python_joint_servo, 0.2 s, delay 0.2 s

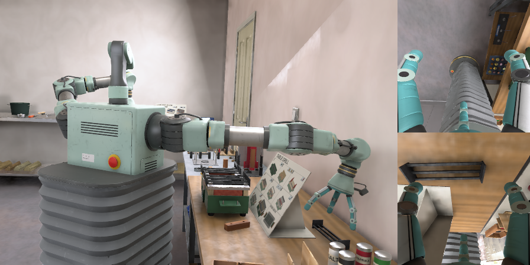R joints 99 75 -117 48 -105 115 -71, 347 -664 106, -16 26 -95, -99 -6 15, 142, tips 0 -88 144, 76 43 144, -76 44 144. L joints 119 52 -99 100 -114 125 -24, 465 301 320, 0 0 -100, 88 -48 0, 142, tips 0 87 143, 76 -44 143, -76 -44 144. Torso joints 356. Base. Camera -894 -727 517, 90 42 -12, 43 -90 4
right.servo_j([1.727, 1.314, -2.047, 0.830, -1.835, 1.999, -1.235])
right.gripper.move(0.142)
right.move_thumb(0.000, -0.088, 0.144)
right.move_index(0.076, 0.043, 0.144)
right.move_middle(-0.076, 0.044, 0.144)
left.servo_j([2.077, 0.909, -1.726, 1.745, -1.996, 2.190, -0.424])
left.gripper.move(0.142)
left.move_thumb(0.000, 0.087, 0.143)
left.move_index(0.076, -0.044, 0.143)
left.move_middle(-0.076, -0.044, 0.144)
torso.move(0.356)
base.move(0.000, 0.000, 0.000)

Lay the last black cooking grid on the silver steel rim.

right.servo_j([1.652, 1.270, -2.013, 0.862, -1.773, 1.924, -1.150])
right.move_middle(-0.075, 0.044, 0.144)
left.servo_j([2.077, 0.908, -1.726, 1.744, -1.996, 2.189, -0.425])
left.move_index(0.076, -0.044, 0.144)
